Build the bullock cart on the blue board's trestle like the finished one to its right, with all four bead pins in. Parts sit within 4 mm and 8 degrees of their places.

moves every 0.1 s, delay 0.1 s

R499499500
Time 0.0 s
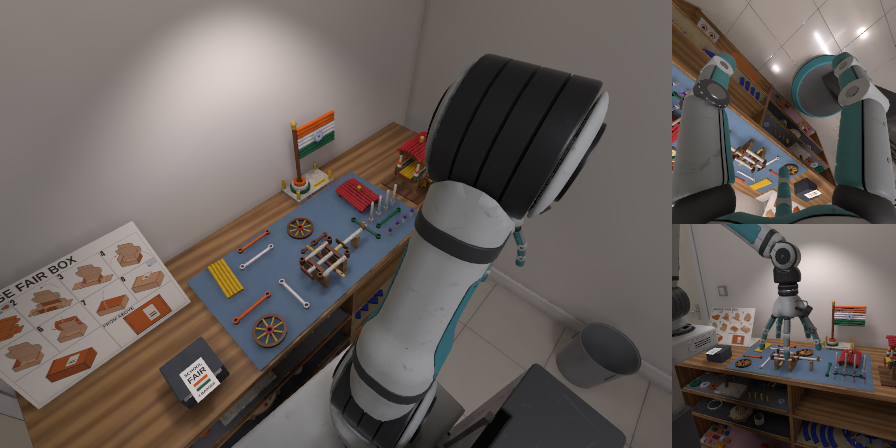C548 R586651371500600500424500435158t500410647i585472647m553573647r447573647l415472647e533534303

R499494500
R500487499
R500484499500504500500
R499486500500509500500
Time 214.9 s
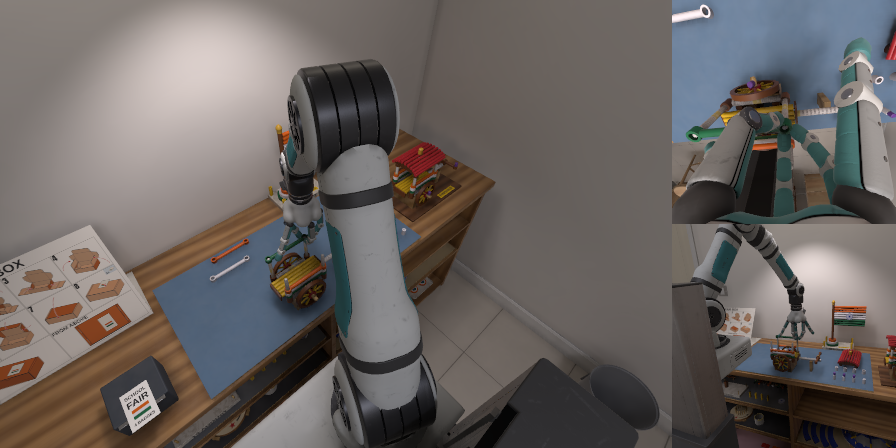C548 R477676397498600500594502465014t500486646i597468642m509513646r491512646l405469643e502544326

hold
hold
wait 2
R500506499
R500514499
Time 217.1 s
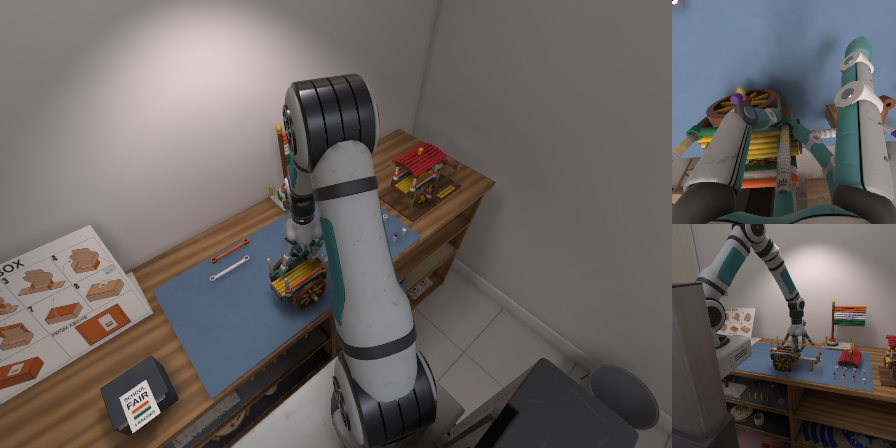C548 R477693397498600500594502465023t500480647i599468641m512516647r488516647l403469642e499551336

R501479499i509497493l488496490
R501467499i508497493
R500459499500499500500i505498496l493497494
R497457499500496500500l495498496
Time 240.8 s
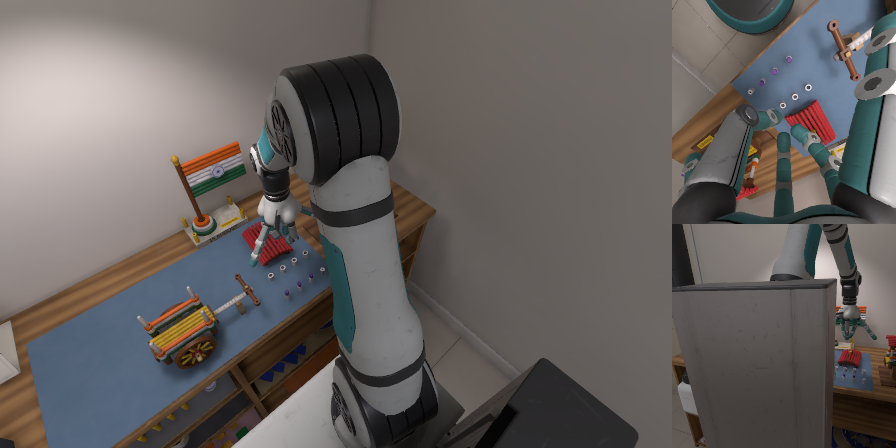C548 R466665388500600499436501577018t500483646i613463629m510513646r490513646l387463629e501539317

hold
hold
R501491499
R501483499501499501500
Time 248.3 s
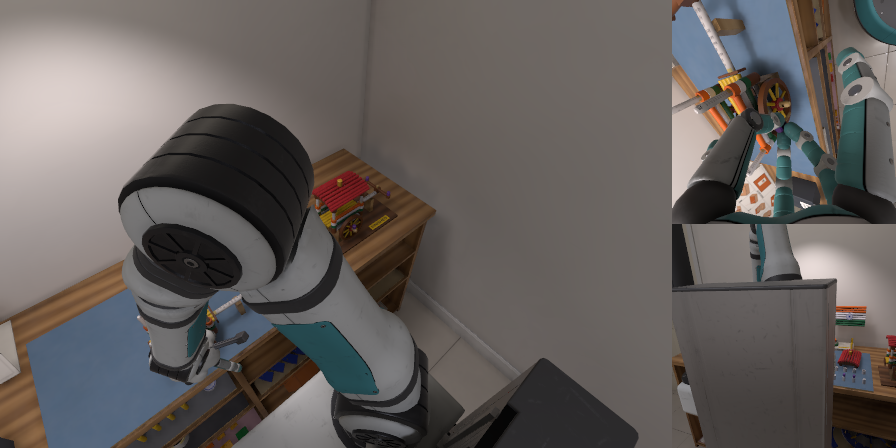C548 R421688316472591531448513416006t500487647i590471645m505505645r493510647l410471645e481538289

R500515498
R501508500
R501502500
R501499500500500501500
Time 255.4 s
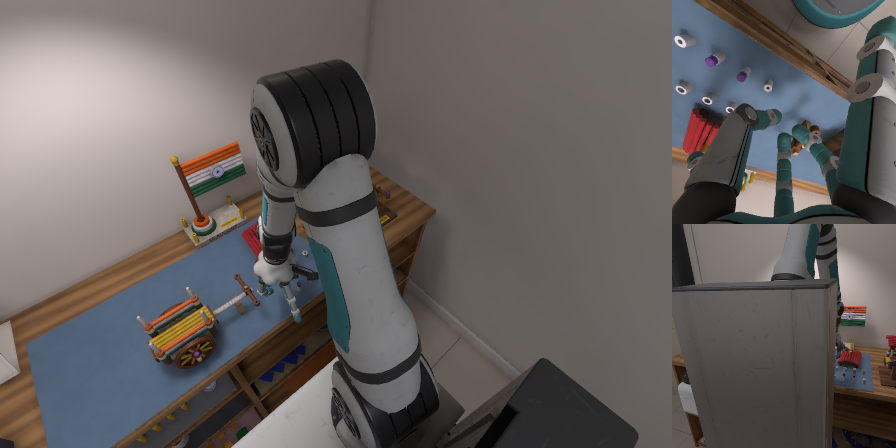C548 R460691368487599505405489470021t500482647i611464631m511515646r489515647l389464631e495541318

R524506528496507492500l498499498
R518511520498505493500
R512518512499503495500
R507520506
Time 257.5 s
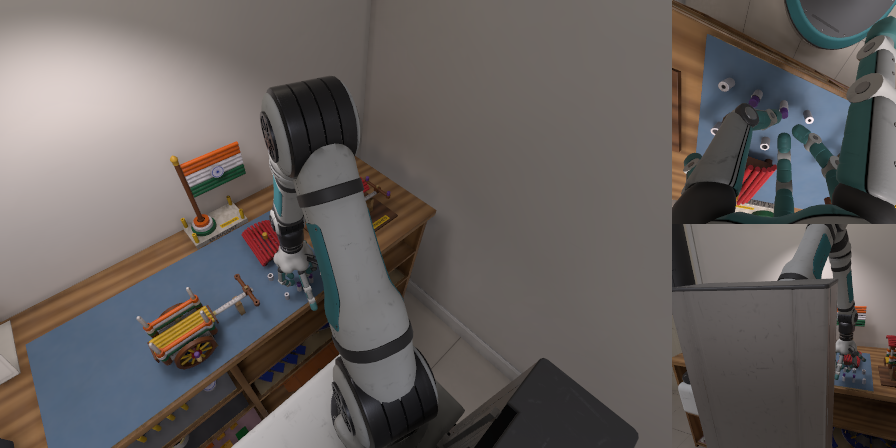C548 R471702379500600500402500480021t500482647i611464631m511515646r489515647l387463629e493551334

R503512498500501500500
R503514499l501500500
R502512499t500502500i502499498m499499500r501498500
R501507499501500500500t500505500m497496500r503495500
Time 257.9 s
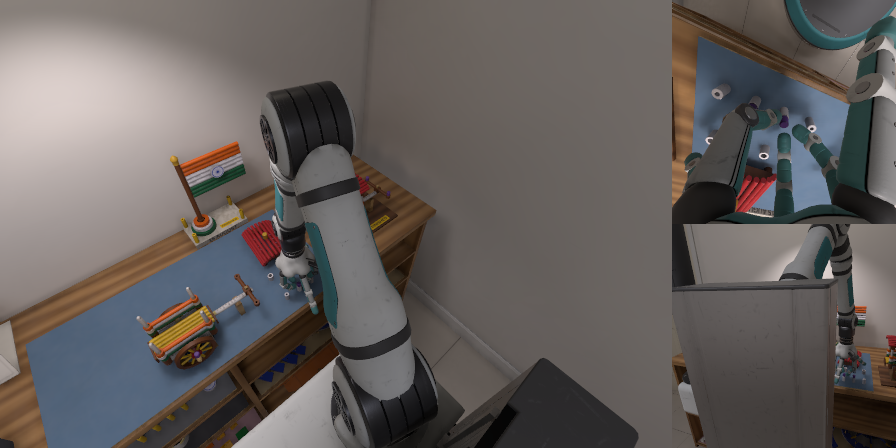C548 R472707379500600499402500481021t500482647i611464631m511515646r489515647l388464630e492554336

R501503499t500505500
R501501499t500505500m497496500r504495500
Rt500505500m497496500r504495500l496499496
R500500500t500501500m497496500r501498499
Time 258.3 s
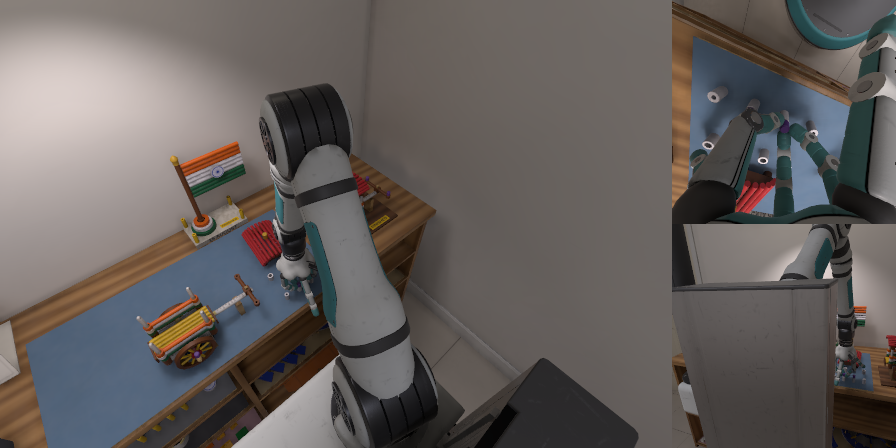C548 R472709379500600500402500481010t500487647i612464630m508511647r493510648l392465633e491555338

Rt500503498m498498498r502497497
Rt500507496i499500501m497496496r504495496l498499498
Rt500510494i496501504m496494495r506493495l501500501
R501498499t500508495i493502506m496495496r505494496l504501503
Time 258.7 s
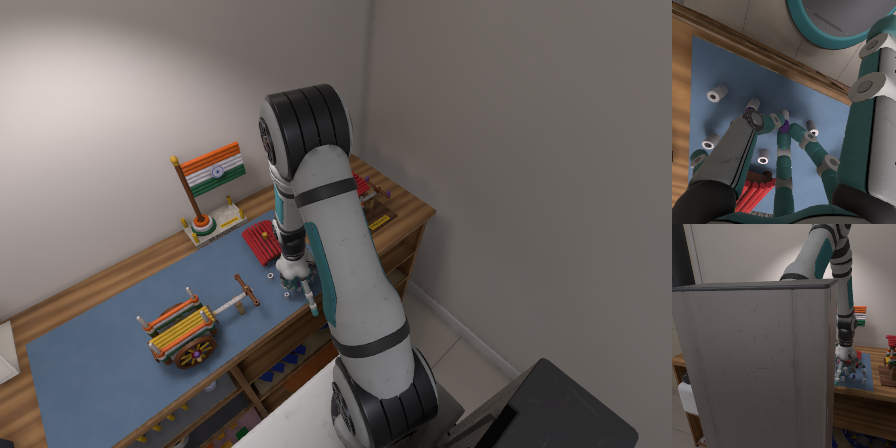C548 R472709379500600500402500481008t500488647i610464632m508510646r493509647l392465634e491555338

R501490499i493503506l505502504
R501482499i494502505r504493496l505502504
R500476499i495502504l506502504
R497473499
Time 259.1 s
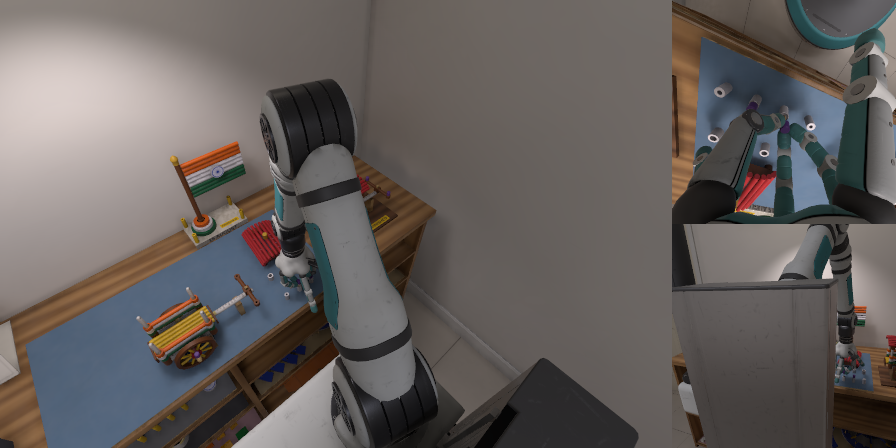C548 R472704379500600500402500481008t500488646i603466637m508510646r493509647l397467638e492553335

R489474499t500508496i497501502l504501503
R480475499l505502503
R469477498m495494496l503501502
R460478498t500509495i498501501l501500500
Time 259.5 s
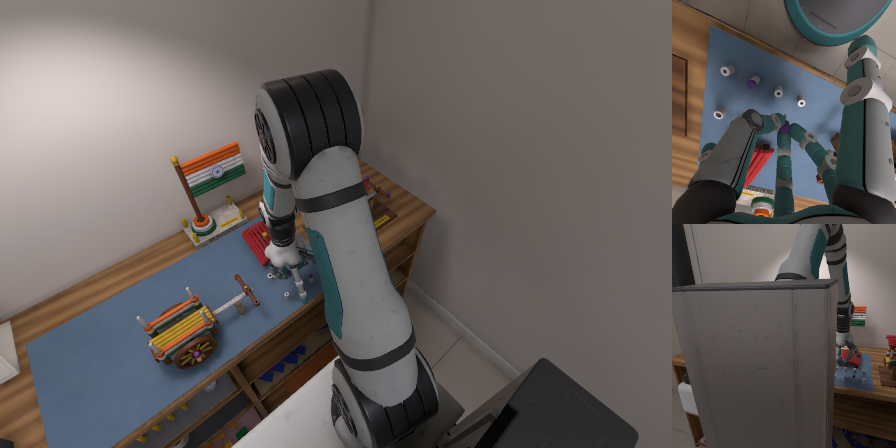C548 R463692378500600500402500481008t500488646i600468640m508510646r493509647l404469643e492546326

R456478498i497501502l501500500
R456478498
R457478497500501501500i497501502l503501502
R459480497i498500501l504501502
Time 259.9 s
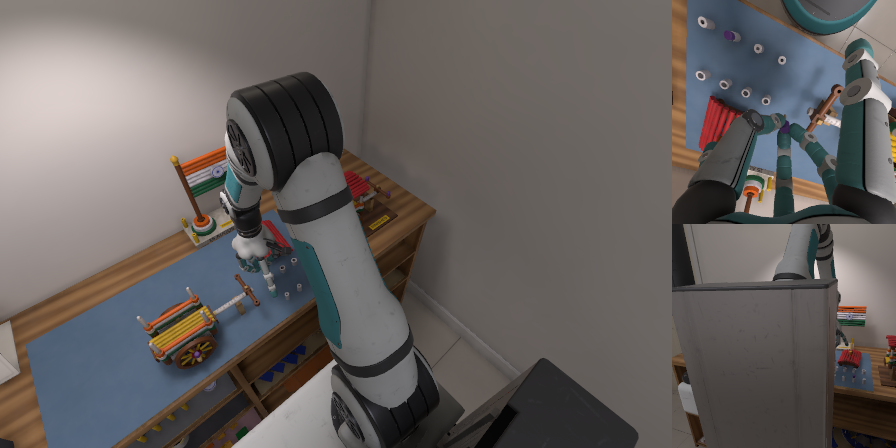C548 R445683378500600501402500481008t500488646i597469642m508510646r493509647l405469643e488546323

R466484498
R474491499
R482501499
R489510500i499501500l501501500
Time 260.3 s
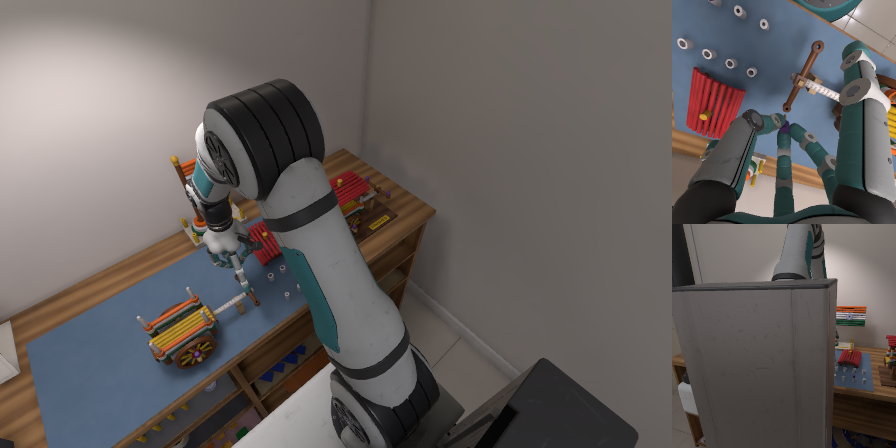C548 R430678377500600500402500482008t500488646i595469643m508510646r493509647l409470645e482547321

R496514500
R500514500i498501501l501501500
R502509499i496501502
hold
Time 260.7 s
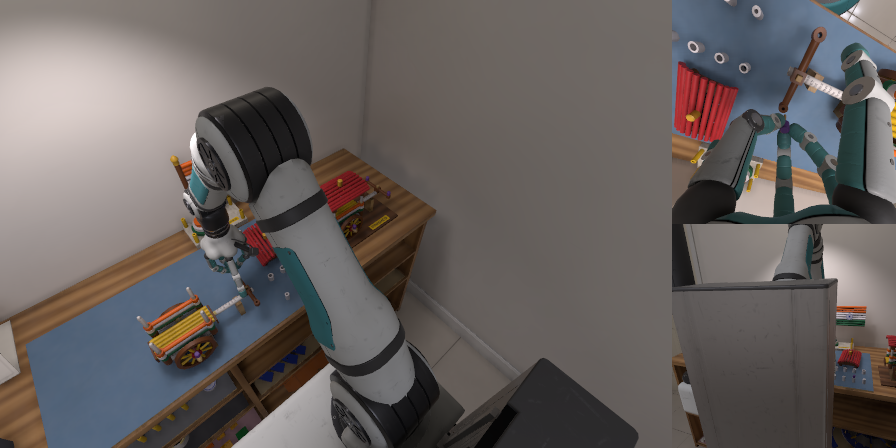C548 R429684376500600500402500482008t500488646i593470643m508510646r493509647l411471645e479550323

hold
hold
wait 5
R501500501501500500500
R502501502502500501500
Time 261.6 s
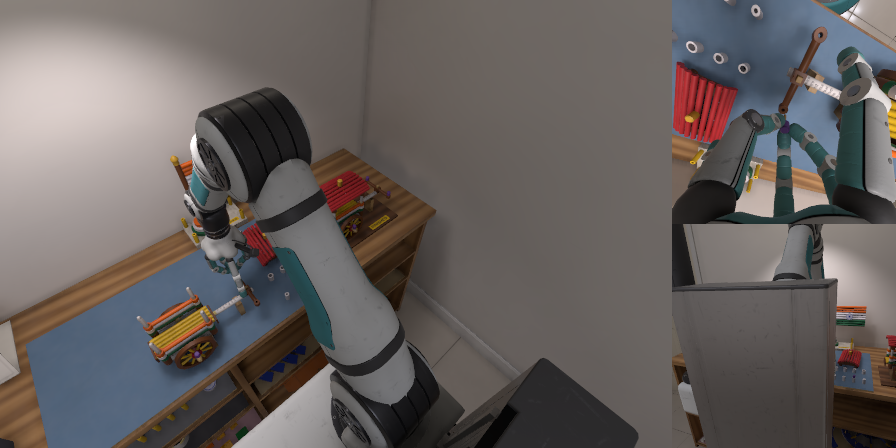C548 R429684376500600500402500482008t500488646i590471645m508510646r493509647l411471645e479550323

R502505501
R502508501
R501508500
R501506500
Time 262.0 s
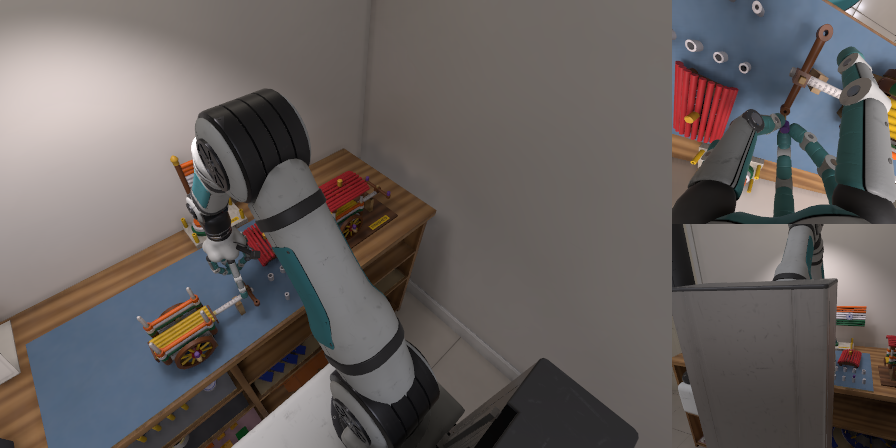C548 R429687377499600502402499482008t500488646i590471645m508510646r493509647l411471645e478551324

R501504500
R501503500
hold
hold
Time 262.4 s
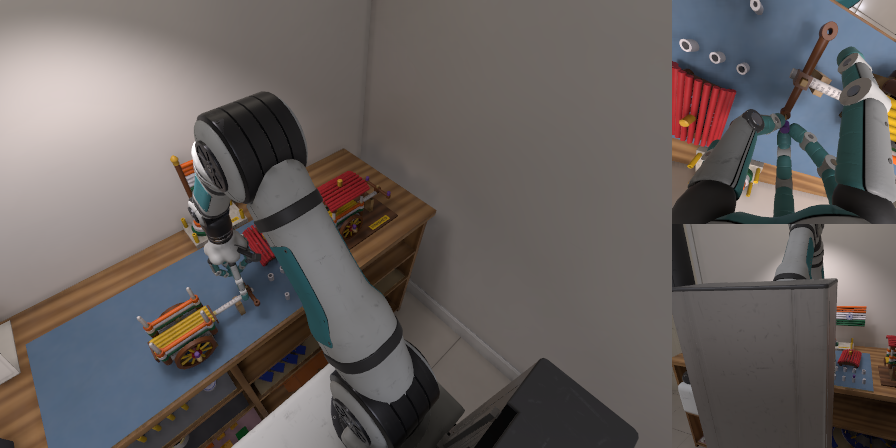C548 R429689377499600502402499482008t500488646i590471645m508510646r493509647l411471645e478552325

hold
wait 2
R501502500
R501505500t500507496i499500500m496496497r503494496
R502504500t500502499m499499499r501498499
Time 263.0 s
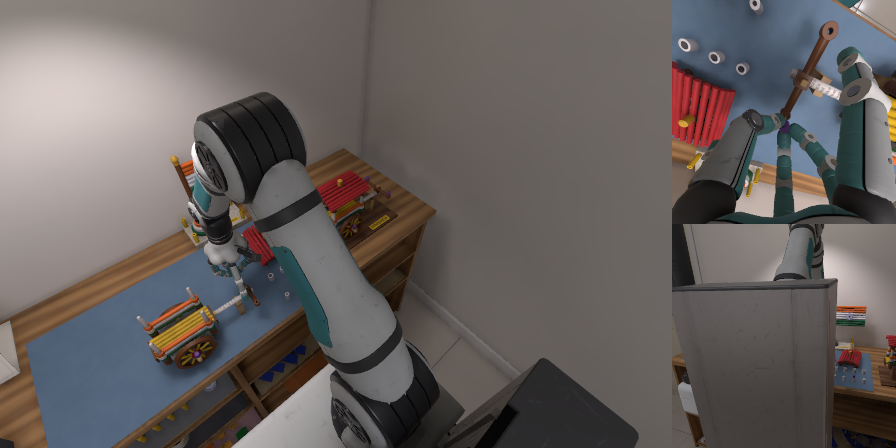C548 R429690377499600502402499482008t500488646i590471645m508510646r493509647l411471645e477553325

R502502500t500499500i501500500m501500500r500501500
R501501499i501500500
Rt500499500m500501500r500501500
Rm500501500r499501500
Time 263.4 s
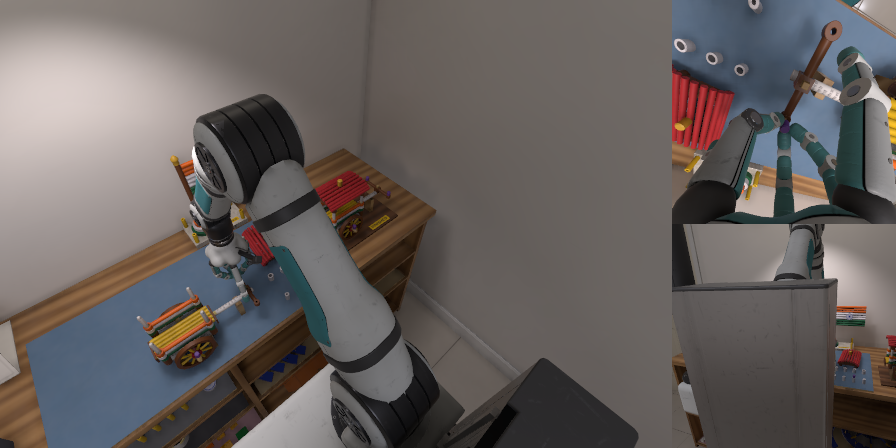C548 R429691377499600502402499482011t500487647i591470645m509511647r493511647l411471645e477553326

Rt500497500i501500499m502503500r498503500l498499499
Rt500496500r497503500
Ri508497495l491497496
R502498500i515495491m500501500l485495491
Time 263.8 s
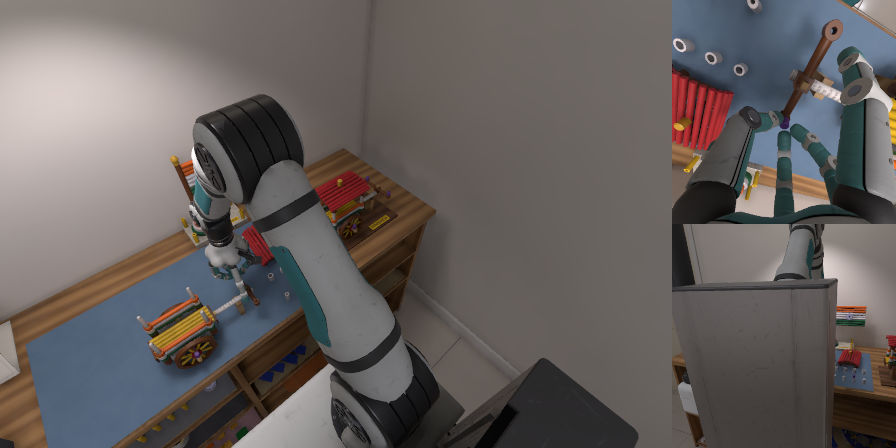C548 R429692377499600502402499482016t500484647i591471644m510513646r491513647l410471644e477553326

R502490500i516495490l485495490
R502482500i512496491l488496491
R506480501500501500500i507498494l491497493
R511482502500502500500
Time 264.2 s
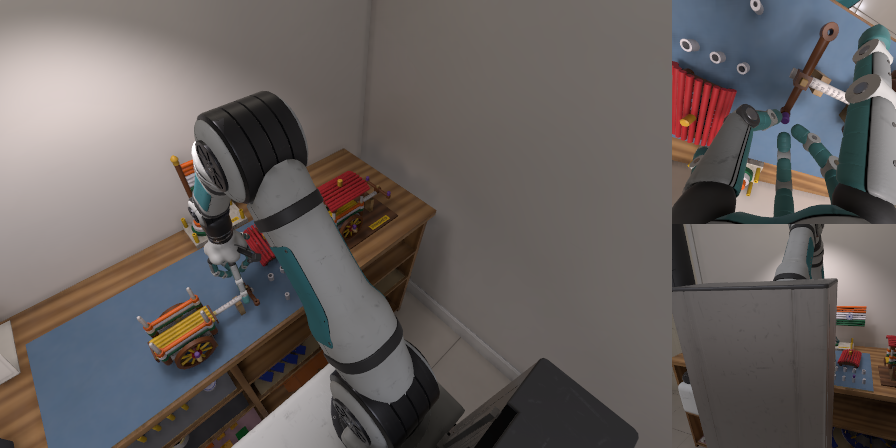C548 R429688377499600502402499482019t500482647i608465634m510514647r490514647l393465634e478551324

R520490503499503500500i504499496l497499497
R529499504499504500500m501500500r500501499
R539506506499505500500
R546508507500506500500
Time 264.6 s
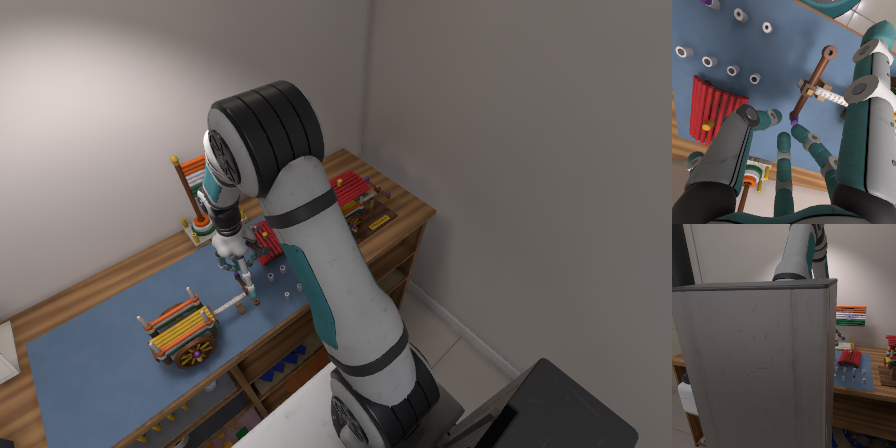C548 R437684379499600502401499486019t500482647i609465633m510514647r490514647l389464631e484548323

R549509508500506499500
R549510508499507499500t500499500m500501500r499500500l498499498
R549510508499507500500
R548510508500507499500
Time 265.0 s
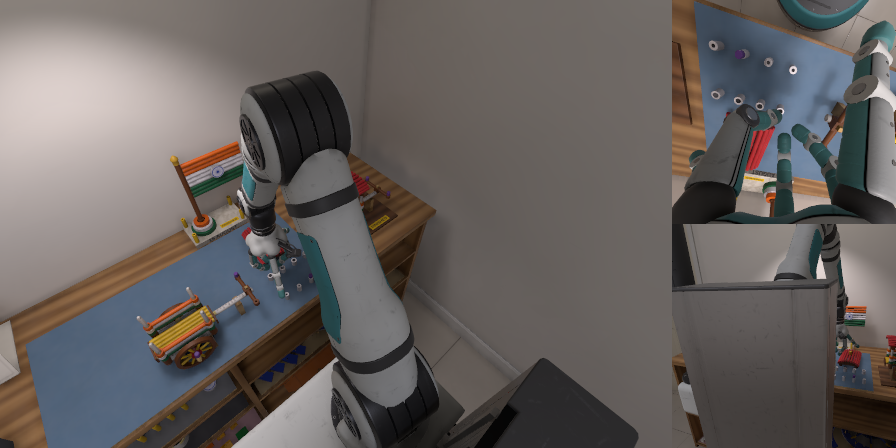C548 R458688382499600501400499496020t500482647i609465633m511514647r490515646l391464632e491547326

R544510507500506499500l496499496
R536510505500505499500
R526515504
R516520502500502500500
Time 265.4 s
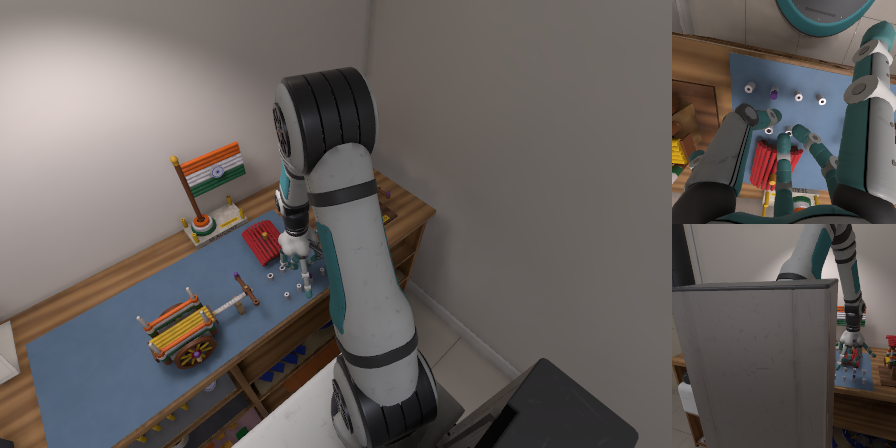C548 R477693386500600500400500505021t500481647i609465633m511515647r489515646l390464632e499548332

R507519501
R503515500
R501508499
hold
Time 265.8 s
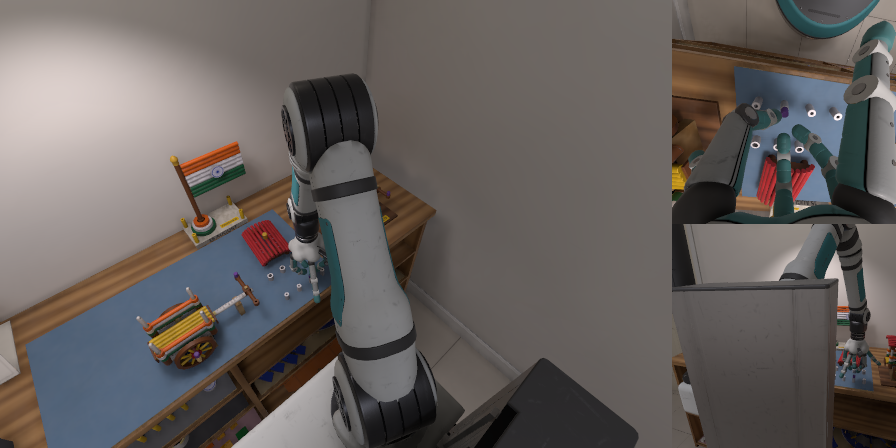C548 R481702386500600500400500507021t500481647i609465633m511515647r489515646l390464632e498552337

hold
hold
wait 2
R500506499
R500513499
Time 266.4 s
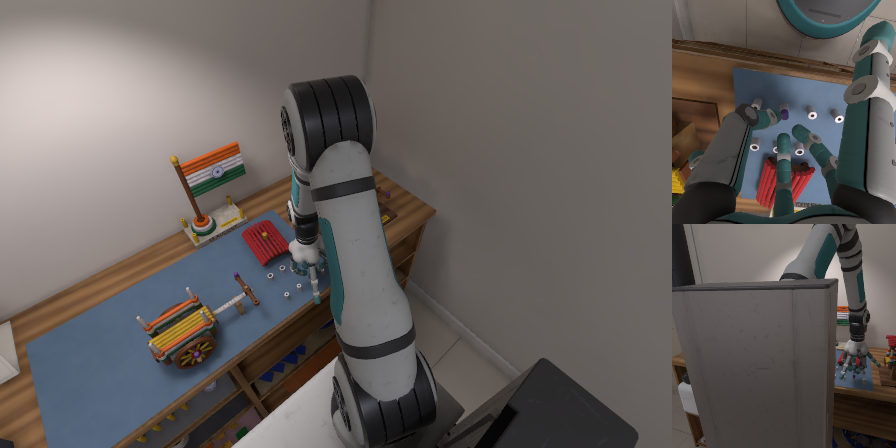C548 R480702387500600500400500507021t500481647i609465633m511515647r489515646l390464632e498552337

R500516499
R500513499t500502500i504498496m499499500r501499500l497499497
R501508499t500506500m497496500r503497500
hold
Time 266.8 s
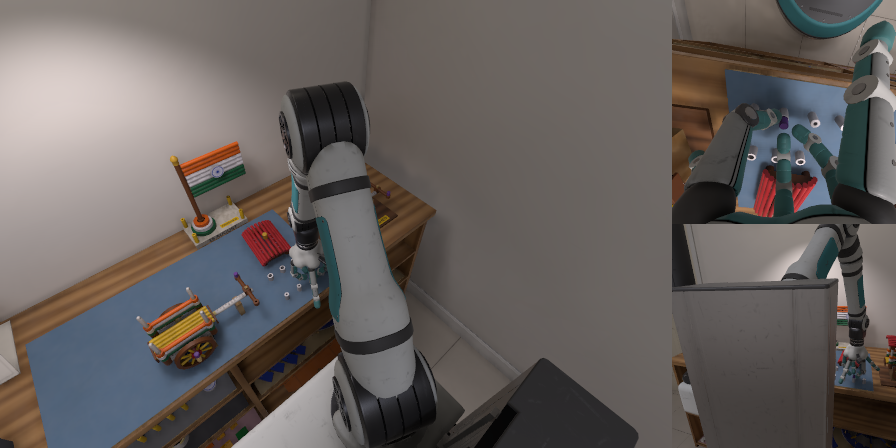C548 R480708386500600500400500507019t500483647i609465633m510515647r489514646l390464632e497556341

R501501499t500506500m497496500r503496500
Rt500506500m497496500r503496500
Rm497495500r503496500
Rt500503497m498497498r501498498
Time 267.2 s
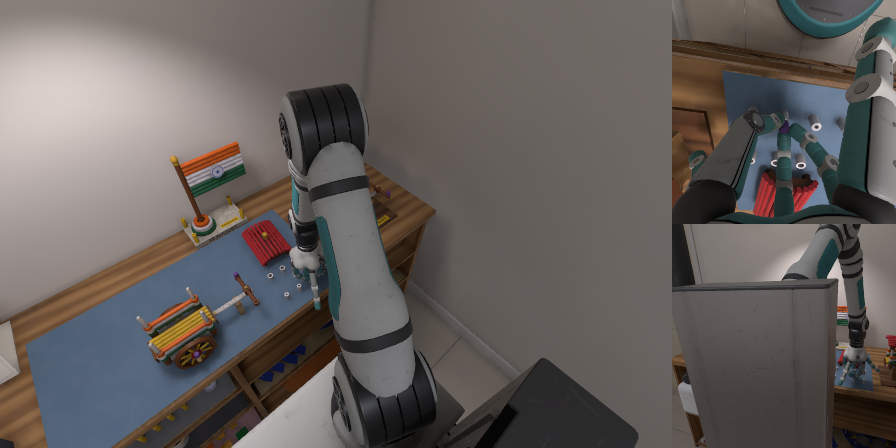C548 R480709386500600500400500507010t500488648i610464632m508511647r492511647l390464632e496556341

Rt500507495i501500499m497495496r503495496l499500499
Rt500510493i497501503m495494494r505493494l503501502
R501498500t500509495i494502505m495495496l505502505
R501491500i494502505m495496496l505502504
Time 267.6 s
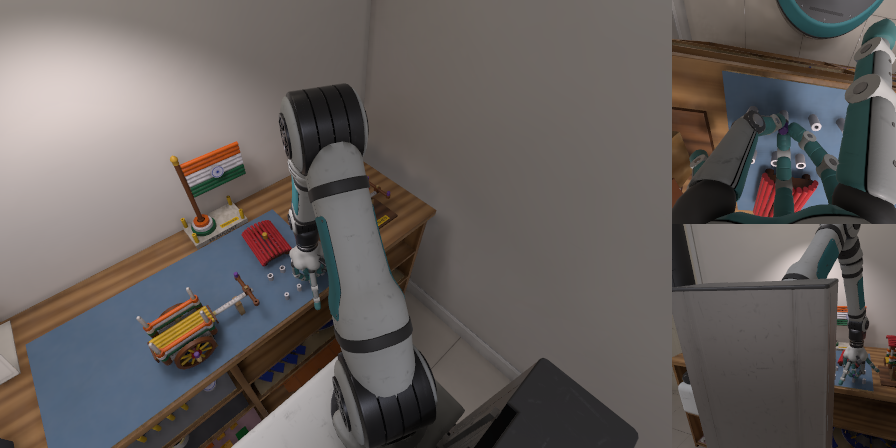C548 R480709386500600500400500507008t500490646i608465634m507509646r492511646l394466635e496556341

R500482499i494502504l504501503
R499475498i495502503l504501503
R497472497500499499500i496502503m495496497l504501503
R491473492499498499500i494502504l502500501
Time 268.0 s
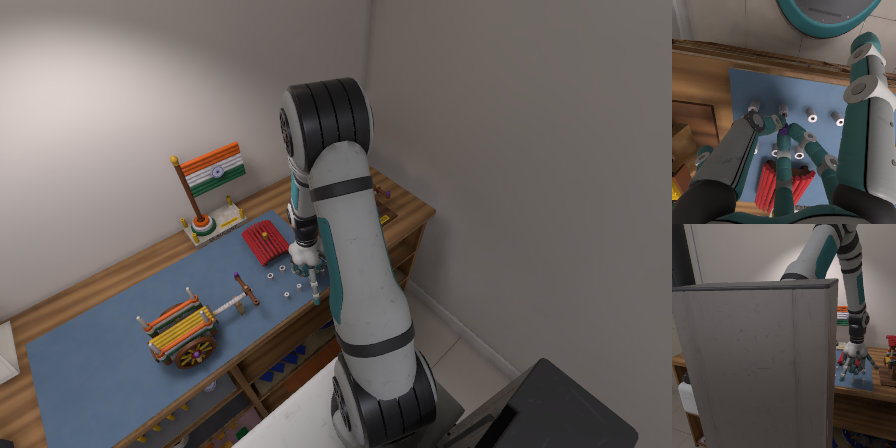C548 R480702386500600500400500507008t500490646i601467639m507509646r492511646l398467639e498552337

R483475485499496499500
R474477478499494499500
R468477473498493499500
R465478471497493499500
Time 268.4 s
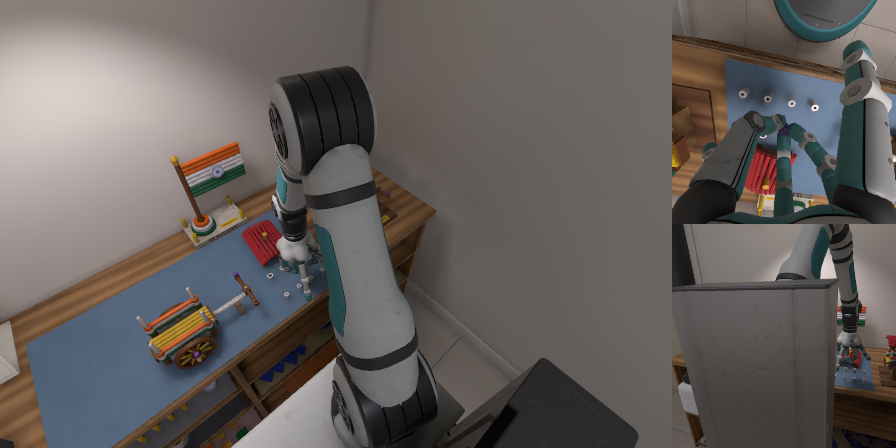C548 R473691380502600499400502501008t500490646i595469643m507509646r492511646l404468642e496545327

R465478470498493499500i499500501m494497497r506493495
R465478471498493499500
R467479472497493500500t500507496i500500499l496499498
R472483477497494500500i503499498
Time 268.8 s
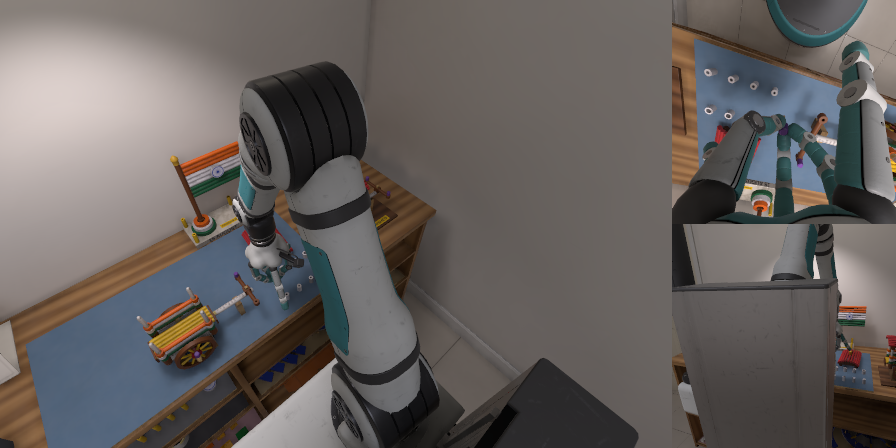C548 R457681367504600497401504490008t500490646i595469643m507510646r492511646l404468643e493541316

R479489482498495500500i502499498
R486500487499497500500i498501501l499500499
R492510492499498500500i498501501l501501501
R496515496i497501502l502501501
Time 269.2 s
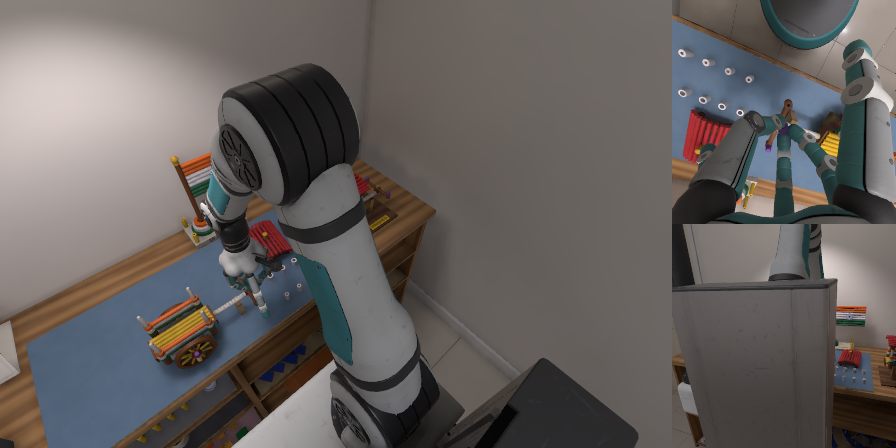C548 R447677358505600495402504482008t500490646i595469642m506510646r492511646l401468640e490540312

R500514499
R502508500500500501500
R502502500r507492495l502501501
Ri501500499l503501502
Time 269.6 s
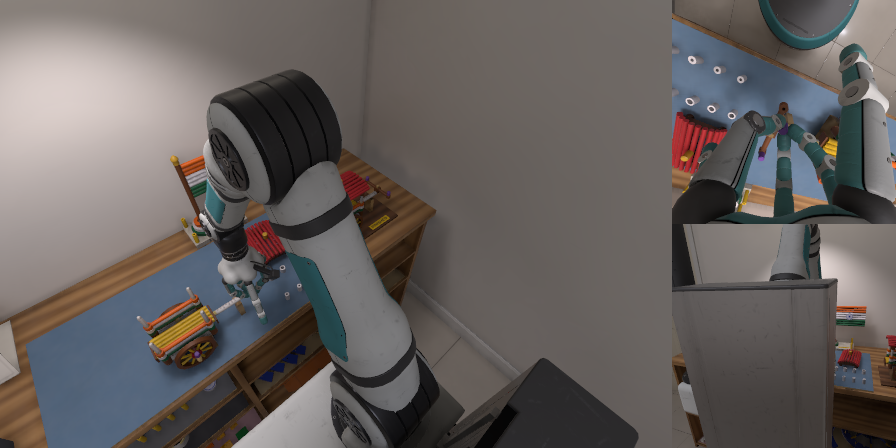C548 R446683357505600494402504481008t500490646i593470644m506510646r492511646l403469642e487542314

hold
Rt499507496i500500499l503501501
Rt499507496i498501501r506492494l501500500
Rt499507496i497501501m496496497l501500500
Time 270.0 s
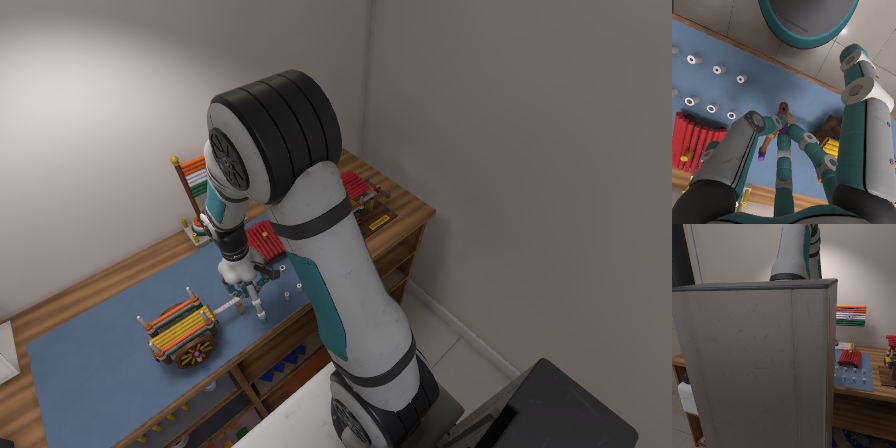C548 R446683357505600494402504481008t500490646i592470644m506510646r492511647l407470644e487542314

Rt499507496i497501501l503501501
hold
hold
R503500499502500501500
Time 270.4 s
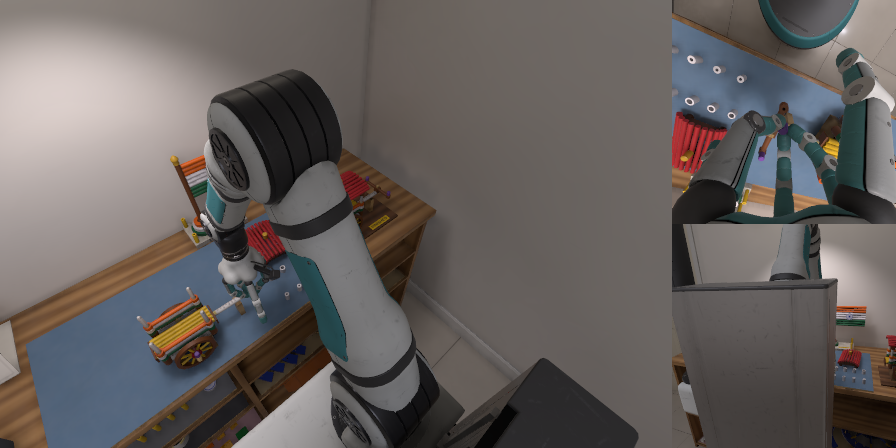C548 R446683357505600494402504481008t500490646i589471645m506510646r492511646l410471645e487542314

R504502498503500501500
R503505497
R502508499501500500500
R502509500
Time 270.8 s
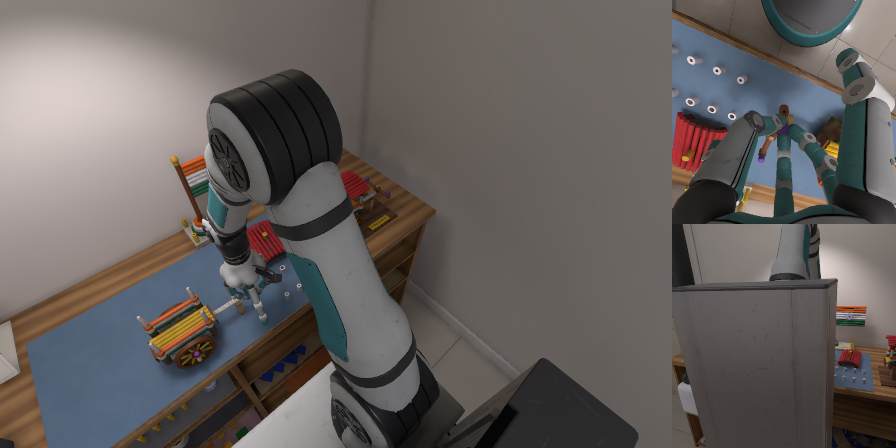C548 R446685357504600497402504481008t500490646i589471645m506510646r492511646l410471645e487542314

R501506499
R501504499t499507496r507491494
R502503499
hold
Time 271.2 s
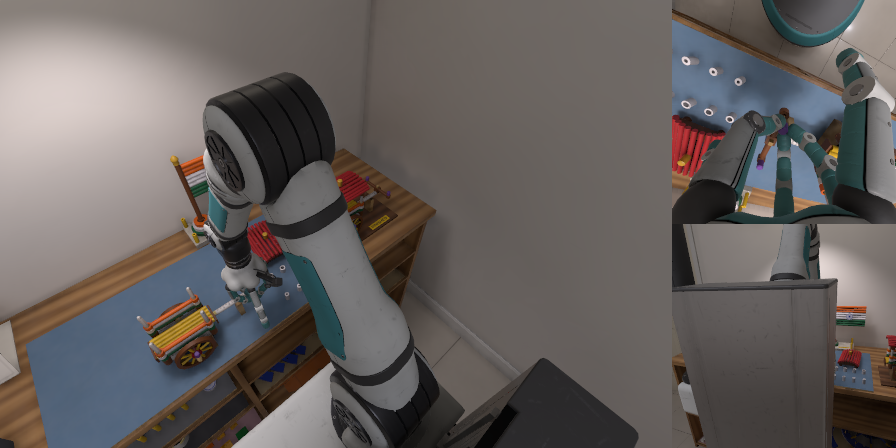C548 R446688357504600497402504481008t500490646i589471645m506510646r492511646l410471645e486543315

hold
hold
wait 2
R501503500
R501505500t499505497m497498498r506493495
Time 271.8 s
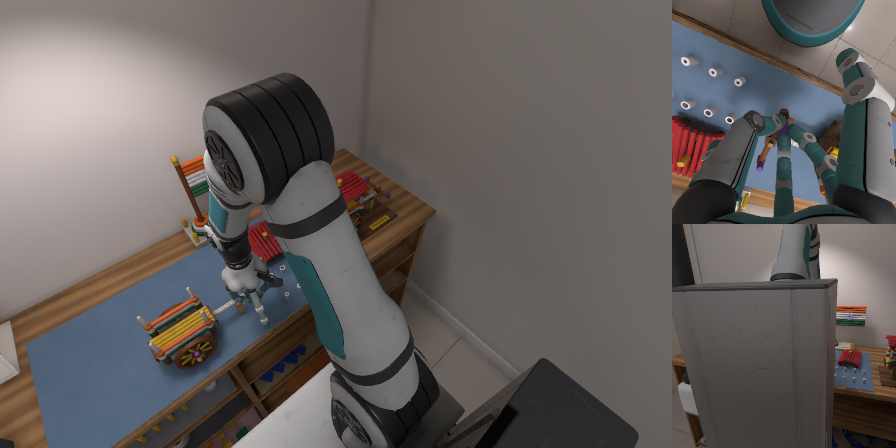C548 R446689357504600497402504481008t500490646i589471645m506510646r492511646l410471645e485544316

R501504500t500502499m499499499r502498498
R502502499t500499500m500501500r500501500
R502501499m500501500
R501501500t500499500m500501500r500501500
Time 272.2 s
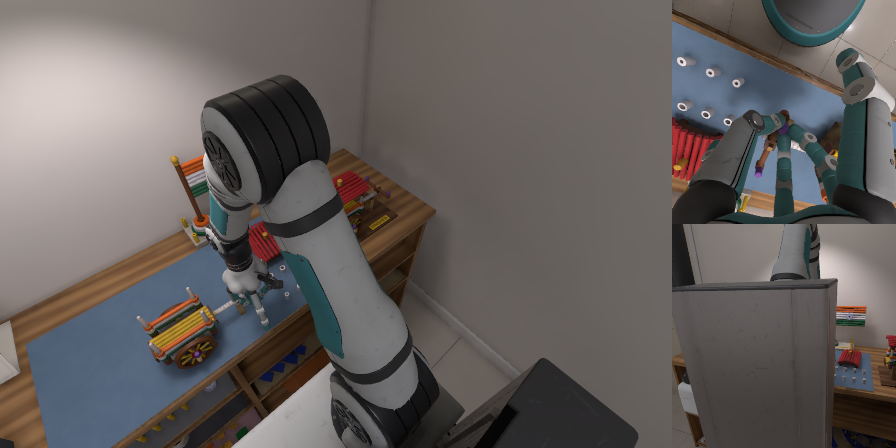C548 R447690357504600497402504481011t500488647i589471645m507511646r491512647l410471645e484544316

Rm501501500r499501500
Rt500497500i502499499m502503500r498502500l498500499
Rt500496500r498502500
Rt500496500i509497496l492497496
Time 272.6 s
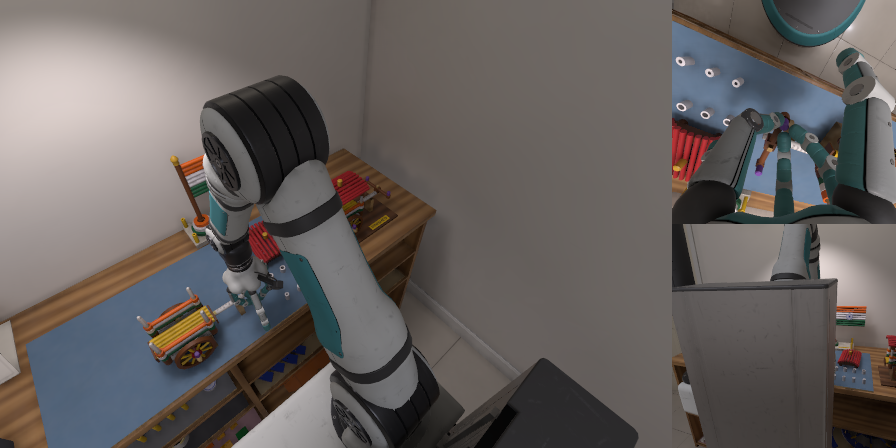C548 R446691357504600497402504481015t500486647i590471644m508513646r490514647l410471644e484544317

Ri515495491m501501500l488496493
Ri515495490m501500500r501499500l487495492
Rt500499500i512496491r501499500l488496491
Ri509497493l490496492
